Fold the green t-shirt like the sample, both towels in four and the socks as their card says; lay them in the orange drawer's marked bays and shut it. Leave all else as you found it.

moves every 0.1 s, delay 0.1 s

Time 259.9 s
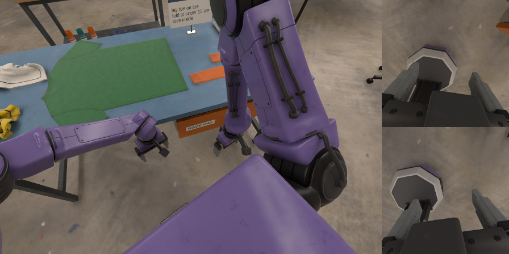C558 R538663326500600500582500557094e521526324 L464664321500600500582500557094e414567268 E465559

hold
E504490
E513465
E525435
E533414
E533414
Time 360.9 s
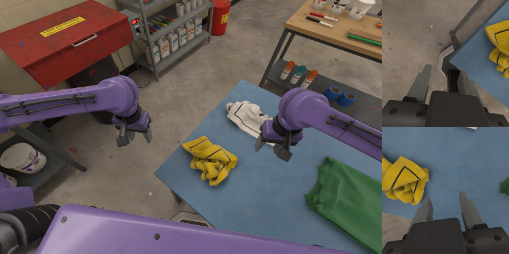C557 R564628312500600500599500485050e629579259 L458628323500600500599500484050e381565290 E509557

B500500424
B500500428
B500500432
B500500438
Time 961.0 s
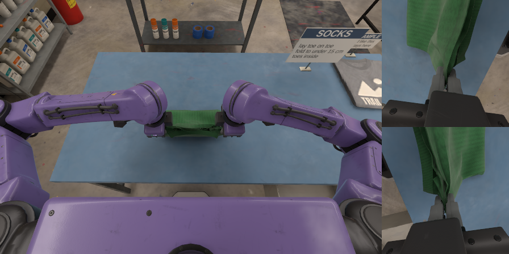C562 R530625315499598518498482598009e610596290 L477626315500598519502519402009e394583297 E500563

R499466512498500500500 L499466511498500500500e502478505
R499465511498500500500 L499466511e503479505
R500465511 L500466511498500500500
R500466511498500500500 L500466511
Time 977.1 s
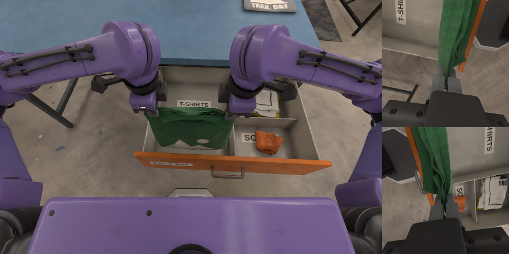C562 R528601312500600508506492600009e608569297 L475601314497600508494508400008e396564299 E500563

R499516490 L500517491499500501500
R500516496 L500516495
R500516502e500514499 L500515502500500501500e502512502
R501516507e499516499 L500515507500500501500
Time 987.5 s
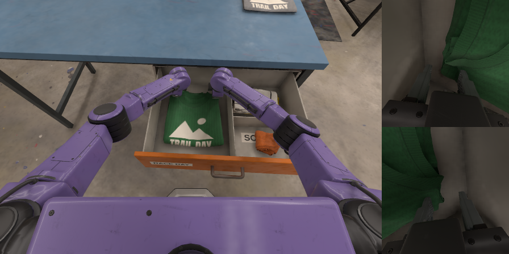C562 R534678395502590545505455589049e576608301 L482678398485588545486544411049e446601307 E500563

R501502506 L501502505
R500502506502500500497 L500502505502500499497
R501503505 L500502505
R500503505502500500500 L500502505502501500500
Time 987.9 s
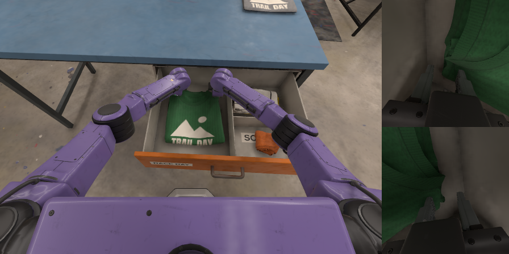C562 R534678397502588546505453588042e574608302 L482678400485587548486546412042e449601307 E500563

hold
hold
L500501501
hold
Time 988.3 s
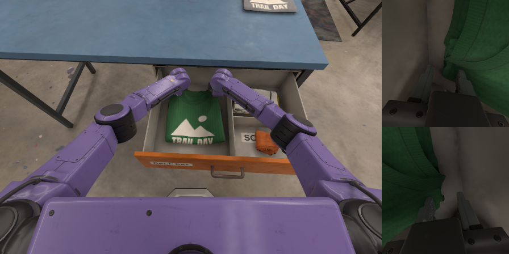C562 R534679398502588548505452588042e573608302 L482679401485586549485547413042e451601307 E500563

hold
hold
hold
R500495501 L500495501
R500490501 L500489501
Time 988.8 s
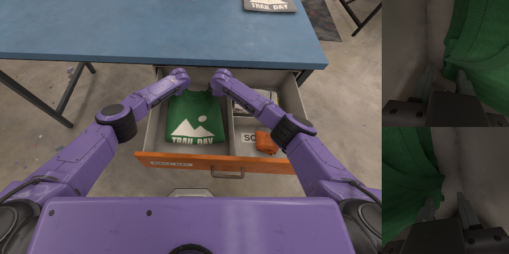C562 R534679398502588548505452588042e573608302 L482679401485586549485547413042e451601307 E500563

R500485502e504498500 L500485502
R500483500e505498500 L499483500e486498503
R499477494499500500500e511498499 L500478494498499500500e479498503
R500471487497500500500e518497498 L499472487497499500500e469497503
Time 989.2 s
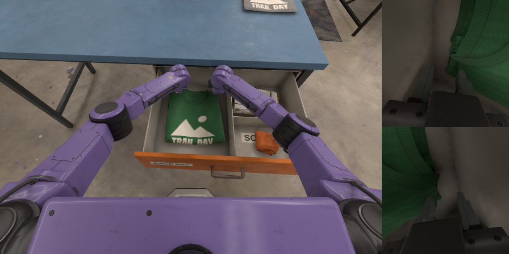C562 R534674398503588548505452588042e575608302 L482674401485586549485547413042e448599307 E500563

R499466483496500500500e520496497 L499467483496499500500e467494503
R499465481495500500500 L498465480496499500500
R499466477494500500500 L498465476494499499500
R499466473493500500500 L498465472493499498500
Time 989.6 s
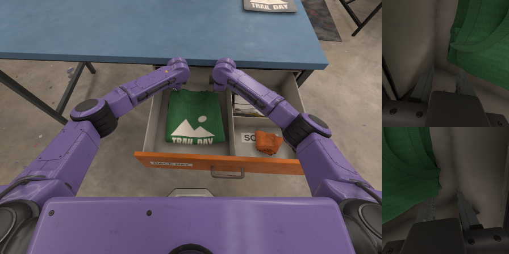C562 R534663392502590544505456590042e581606301 L481663395485588545486544411042e437598309 E500563

R499465470492500501500e517494497 L498466470491499497500e472493499
R498465468491500501500e515494498 L498466469491499496500e475493498
R498466468491500500500e512493499 L498466468491499496500e477492498
R498466468491500500500e511490500 L498466468491499496500e479490499
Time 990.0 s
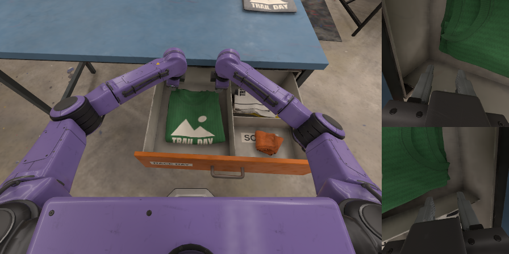C562 R533651382501593536505464593042e588604300 L481650385488592537489536407042e426595309 E500563

R499466468491500500500e511488501 L497466468491499497500e481488499
R498467470491500500500e510488502 L498468470491498497500e484488499
R499477479 L498477479493499498500e490491500
R499488489 L500489489
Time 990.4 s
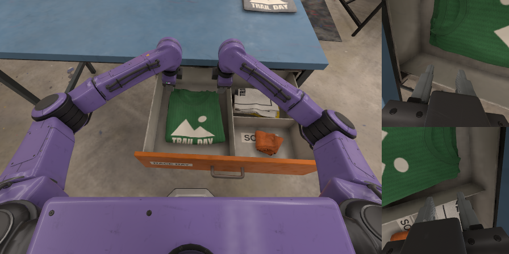C562 R532639371501596527505473596042e592600300 L480639374491596528491527404042e419591308 E500563

hold
hold
hold
R497509486497500501495 L503508484498499500495
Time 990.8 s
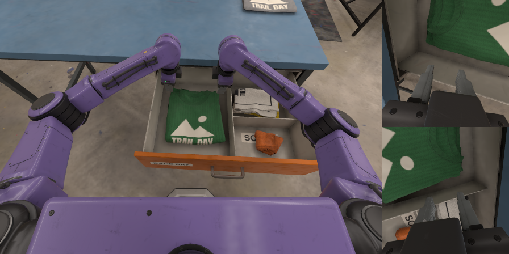C562 R532637369502597525505475597042e593599300 L480637373492596525492525403042e418590308 E500563

R495518471496500501491e508509491 L505518468496499500491
R493526459494500500500e510513488 L507525455494499500500e490512492
R493526457494500500495e510513487 L508527452494500501495e491513492
R493527457493500500500e509512488 L508527453493500501500e493513493
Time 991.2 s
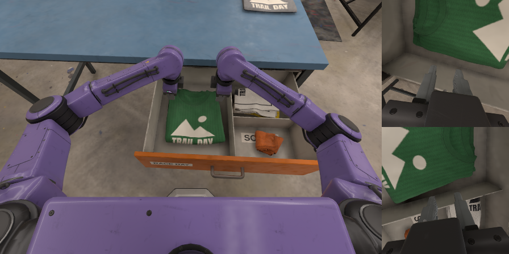C562 R531643360501598520505480598028e595601298 L481643362492597521493521402028e415592306 E500563

R493527458493500500496e508511488 L508528453493499500496e495512493
R493527458493500500500e507511488 L508527453493499500500e495512493
R493526459494500500497e506511488 L508526454494499500497e496512493
R495527464494500501500e505512488 L505526461494500500500e498513493
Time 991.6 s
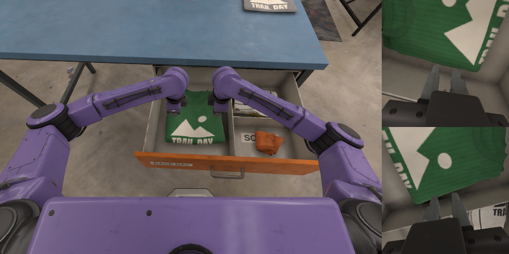C562 R528653345501599513506487599021e598605294 L484653346491599514493513401021e413597304 E500563

R497527470495500501500e504512488 L502527469495500500500e498513493
R499528476495500500500e503511489 L500528476495500500500e498513492
R498528477496500500495e502511490 L499528478496499501495e498513492
R498527478496500500500e502511490 L498528478496499501500e499513492
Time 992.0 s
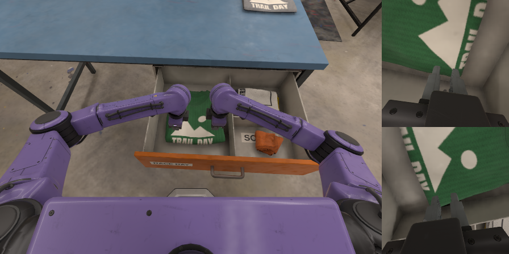C562 R527663335500600507506493600016e600609289 L485662335491599508493507400016e412601301 E500563

R498527478497500500500e502511490 L499527479496499500500e498512491
R499526485498500500500e500510491 L499526484497500500500e499512492
R500525491e499509492 L499525491e501511493
R500524496e498509493 L500524496e503511494
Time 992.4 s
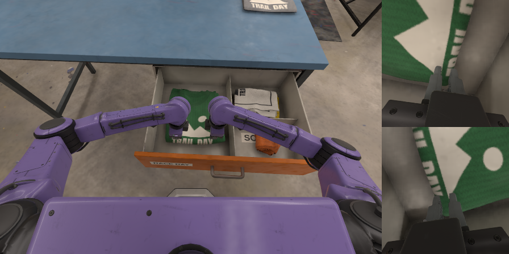C562 R526672328500600503506497600016e600613286 L485672328490599504494503400016e412606299 E500563

R500523498e497508494 L500523498
R500519499e497507495 L500519498
R500515499 L500515499
R500512499 L500512499
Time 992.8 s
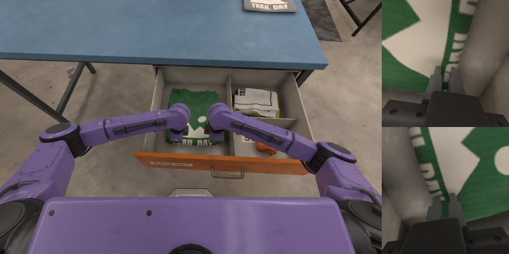C562 R526680327500600503506497600016e599616284 L484680327490599503494503400016e413609297 E500563

R500511499 L500511500
L500508499
hold
hold
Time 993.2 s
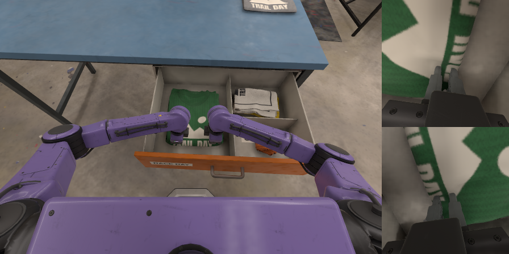C562 R526683327500600504506496600016e598617283 L485683327490599504494503400016e413611296 E500563

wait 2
R500502499499500500500
R500498500 L499497500
R500489500 L499489500
R500480500e504494503 L500480500e496493503
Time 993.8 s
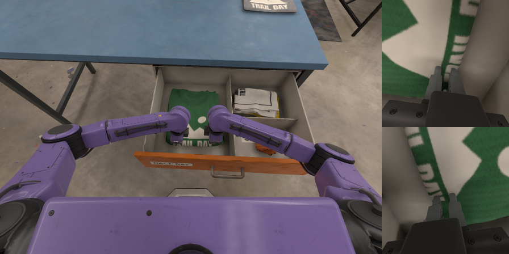C562 R526682327500600503506497600016e598617283 L485682327490599504494503400016e413610296 E500563

R500474500e505493504 L500474500e495491504
R501468498e506491504 L499468498e493489504
R502462495e509487506 L497462495500500499500e489484505
R504456493e511483507 L495456494500500498500e486480504
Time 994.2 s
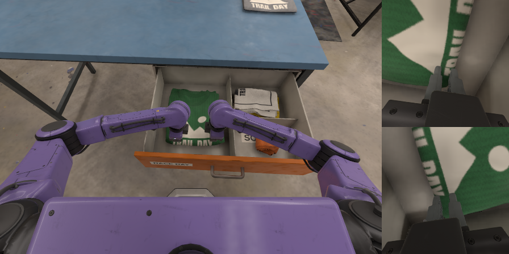C562 R527673327500600503506497600016e600615285 L484673327490599504494503400016e411607297 E500563

R504453492e511480508 L495453492e485478504
R504452492e510479508 L494452492499500498500e486477504
R504452491e510477509 L494452492e487476505
R504452491e509476510 L494452492499500498500e487474505
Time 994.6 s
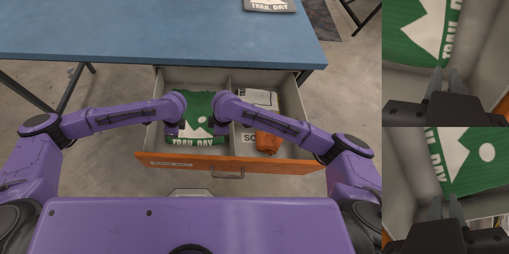C562 R528657324500600503506497600016e604608287 L483657324493600504494503400016e406601299 E500563

R504452491e509474511 L494452491e488473505
R504461493e507478509 L495461493500500499500e491477503
R502476495 L497476496
R501491498
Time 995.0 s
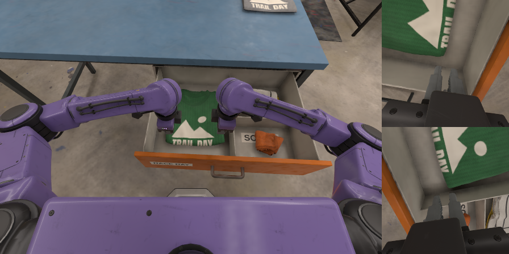C562 R529641321500600503506497600016e607600290 L481641322495600504494504400016e402592300 E500563

L500498500499500500500
hold
hold
R496499487500500500496 L489493499501500499510
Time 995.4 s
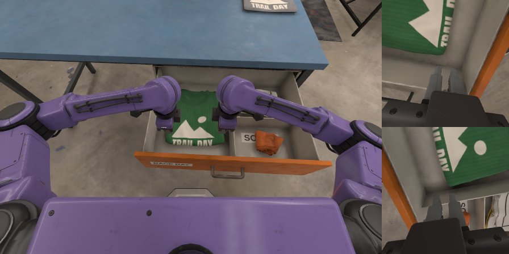C562 R529640321500600503506497600016e607598291 L480640321495600503494503400016e402590300 E500563

R491498475500500500493 L477486499503500498519
R487497465e498500502 L468480499504500497500e467490478
R486497462499500500500e496501503 L466478499504500497510e467490475
R487497462e495501504 L467479499503500497500e469490474
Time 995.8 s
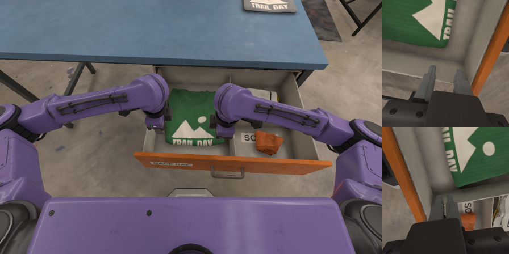C562 R526639312500600503506497600008e607598291 L473635321498600507494507400045e395588296 E500563

R488498463e494500506 L468479500503500498508e471488473
R489500466e493501506 L470481499503500498500e475489473
R489502469499500500492e492503505 L473483499503500499509
R490504471 L475486498503500500500
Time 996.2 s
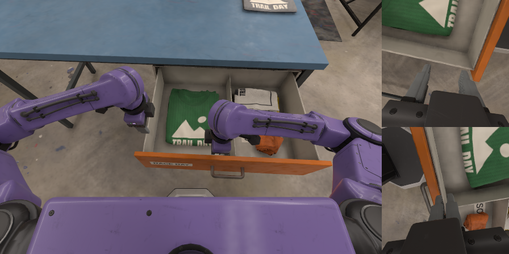C562 R522639300500600502506498600008e605598293 L462628321501599511494511401062e384584287 E500563

R490504471 L476486499504500501508
R491504471 L476486499504500500500
R491505473e489506505 L477486499504500500505
R494513481e492513498 L479489499503500500500
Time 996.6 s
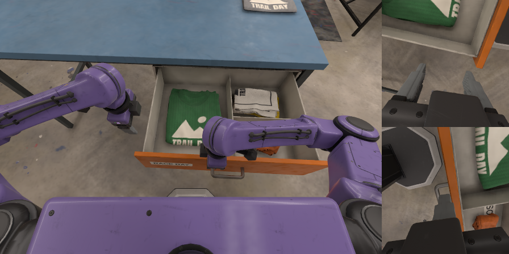C562 R519640290500600502506498600000e602599295 L453623320501599516494516401075e378580279 E500563

R496522490e497519491 L483491500503500500505
R499529497e501521486 L485493501
R500529499e503519485 L487493501502500500500
R501520499e503513489 L491495500
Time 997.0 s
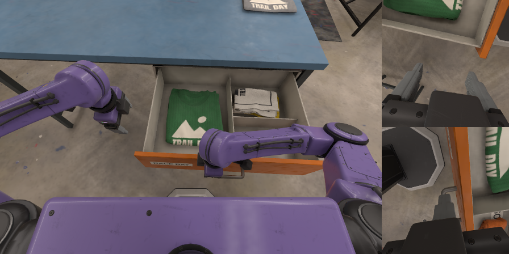C562 R517648286500600501506499600000e600604293 L447620321501598519494519402080e373577271 E500563

hold
hold
R500500501
hold
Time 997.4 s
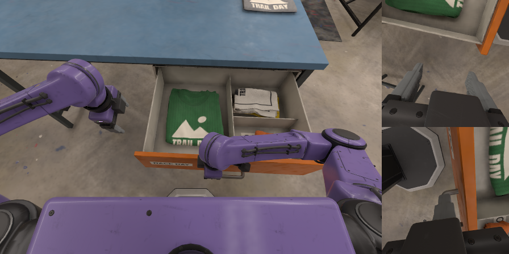C562 R517651286500600501506499600000e601607290 L445618321502598520494520402080e372576269 E500563

hold
R500501502501500500500
R500503505502500500500
R501504507503500500500
R501503508503500500500
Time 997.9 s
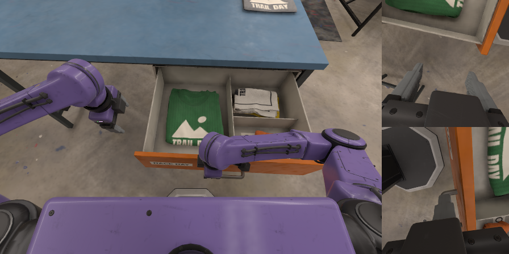C562 R517652287500600503506497600000e601607290 L445618321501598520494520402080e372576269 E500563

R501502511504500500500
R500501513504500500500
R500500515505500500500e500501499
R501500516506500499500e500502499
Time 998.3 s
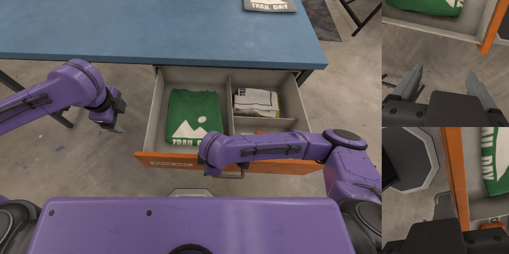C562 R518653290500600507506493600000e601607290 L445618321501598520494520402080e372576269 E500563

R501500522508500499500e500501499
R502500529510500499500e501500499
R502499533511500500500e502499499 L500501501
R502499534511500500500e502499500
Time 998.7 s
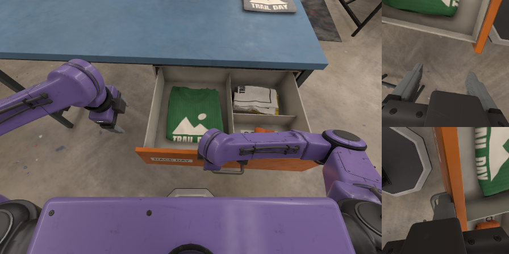C562 R518653297501599515505485599000e601608290 L445618321501598520494520402080e372576269 E500563

R502499536511500500500e501499500
R502499538511500499500e500499501
R502499539510501499500e500499501
R502499540510501499500e499499501
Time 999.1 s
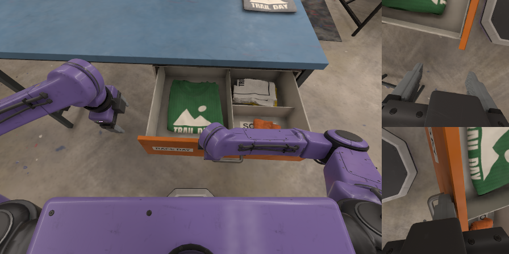C562 R519653309501596527505473596000e601608290 L445618321501598520494520402080e372576269 E500563

R502499539510500499500e500498501
R502499539510500499500e500498502
R502499538510500500500e500498502
R502499537511500500500e499499502
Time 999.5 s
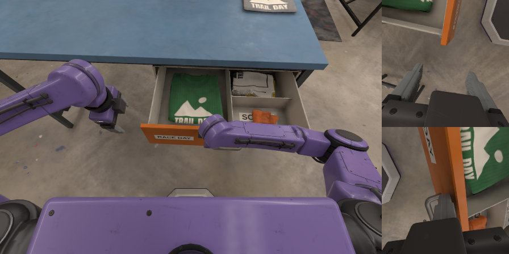C562 R519653322502593538505462592000e601607290 L445619321501598520494520402080e372576269 E500563

R502499536511500500500e499499501
R502499536511500499500e498499502
R502499536511500499500e497498503
R502499536511500499500e497498503
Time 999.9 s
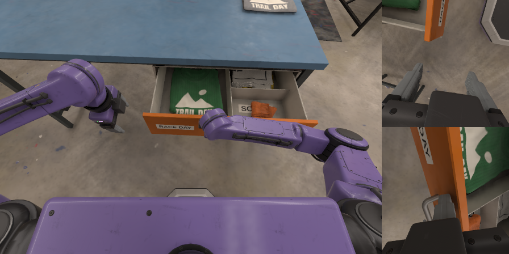C562 R520653335502587549505451587000e601607291 L445619321501598520494520402080e372576269 E500563

R502499536511500499500e497499503
R502499536511500500500
R502500536511500500500
R502500535510500500500
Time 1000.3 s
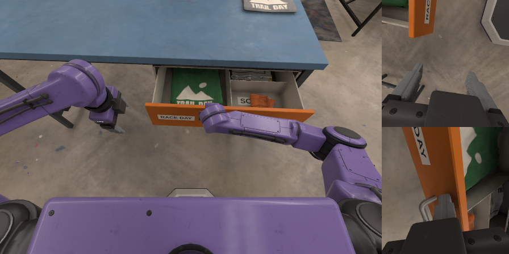C562 R521653347503580560504440580000e600606292 L445619321501598520494520402080e372576269 E500563

R502500535510500499500
R502500535510500499500e493500505
R502500536510500499500e492501505
R502500536510500500500e492501505
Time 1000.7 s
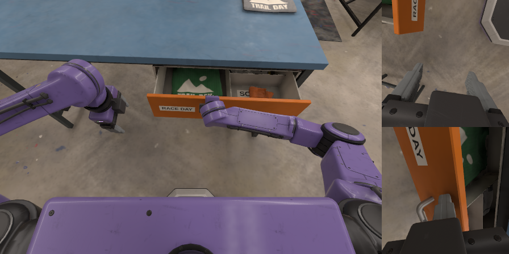C562 R522653360504572570504430572000e598605294 L445619321501598520494520402080e372576269 E500563

R501500536510500500500e492499506
R501499534509500500500e491498506
R501500531508500499500
R501500527506500499500
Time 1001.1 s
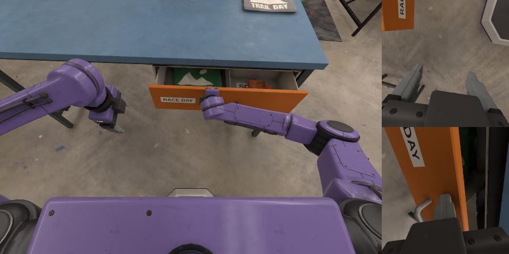C562 R522653373504563578504422563000e595605296 L445618321501598520494520402080e372576269 E500563

R501500525505500500500
R501500523504500500500
R501500524504500500500
R501500523504500500500
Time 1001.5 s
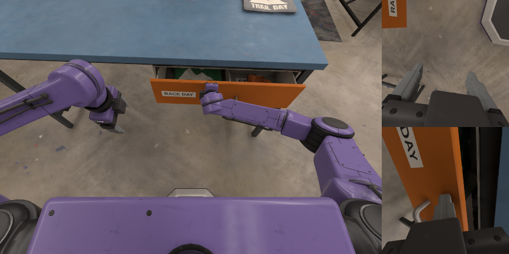C562 R523653382504557582503418557000e593604298 L445619321501598520494520402080e372576269 E500563

R501500522504500500500e491501504
R501500519503500500500
R501500518503500499500
R501500517
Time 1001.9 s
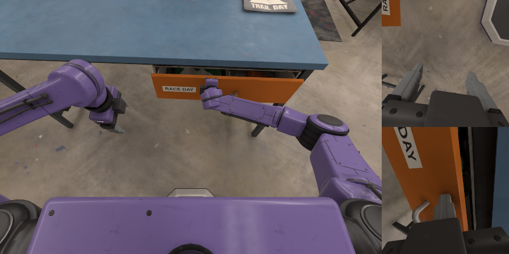C562 R523653389504554584503416553000e590604299 L445619321501598520494520402080e372576269 E500563

R501500512
R501500506501500500500
hold
hold
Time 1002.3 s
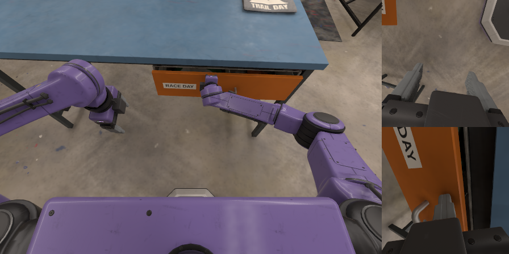C562 R523653394505552585503415552000e588603301 L445619321501598520494520402080e372576269 E500563

hold
R501500505
R501500509501501500500
R501500512
R501500513
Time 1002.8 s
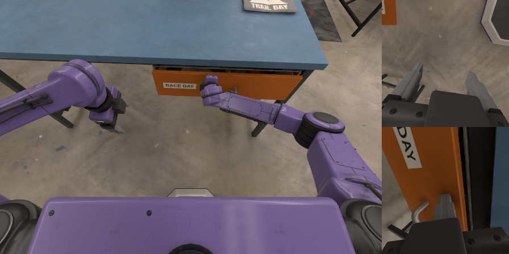C562 R524653395505551586503414551000e587603301 L445619321501598520494520402080e372576269 E500563

R501500512501500500500e495493506
R501500511e495491507
R501500508501500500500
hold
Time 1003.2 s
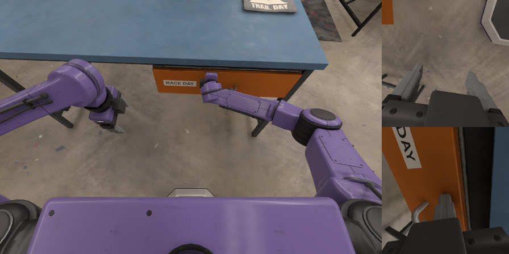C562 R524653398505550586503414550000e585601303 L445619321501598520494520402080e372576269 E500563

hold
hold
R502498494500500500500
R502495482499500500500
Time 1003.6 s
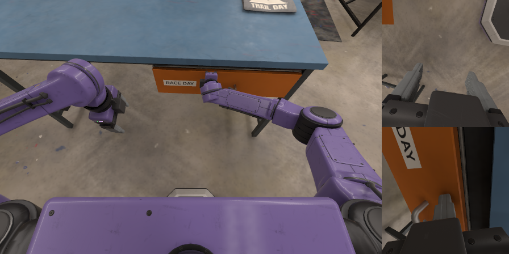C562 R524653399505550586503414550000e585600304 L445618321501598520494520402080e372576269 E500563

R502494470498500500500
R502493464497500501510
R506490461494500501500e524500488
R510488459491500501511
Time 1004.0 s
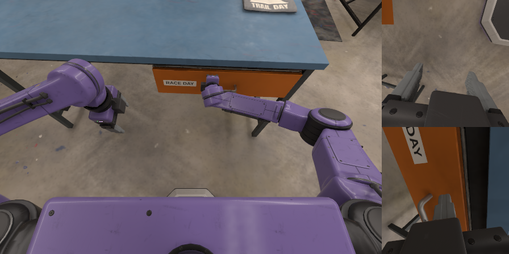C562 R524651390505552585503415552009e591599301 L445618321501598520494520402080e372576269 E500563

R513486457489500500500
R514485456488500500510
R514484456488500500500e526490487
R515484456487500500510e524491486
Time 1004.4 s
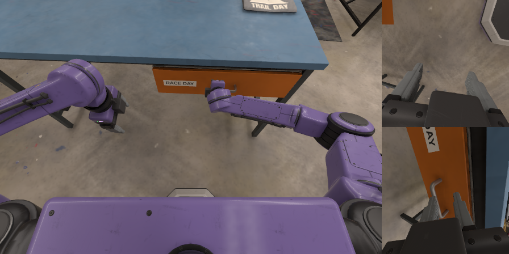C562 R528646376504561579504421561030e600597297 L445619321501598520494520402080e372576269 E500563

R517484458487500500500
R520484459487500500510
R521484461487501501500
R522484461486501501510
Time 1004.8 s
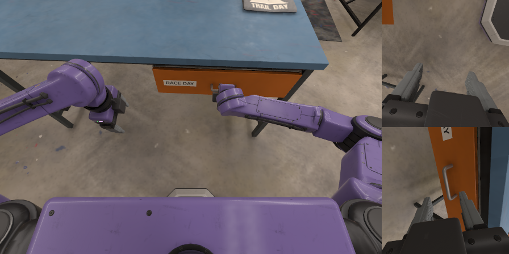C562 R534641361504572569504431572050e610593291 L445619321501598520494520402080e372576269 E500563

R522483461486500501500e523483481
R522483461486500500510e522484480
R522483460486500500500e521484479
R522483461486500500510e521482478
